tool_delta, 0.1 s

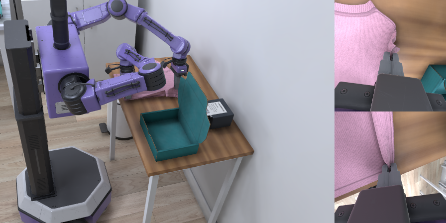R -45 1125 1313, 11 93 -34, 31 -35 -88, 4. L 190 1092 1385, 7 98 -19, 32 -21 -92, 4. Base. Camera 1151, 9 67 73, 99 -13 0

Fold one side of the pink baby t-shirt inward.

R500494497484501500501 L500483494489499500501 B500500500
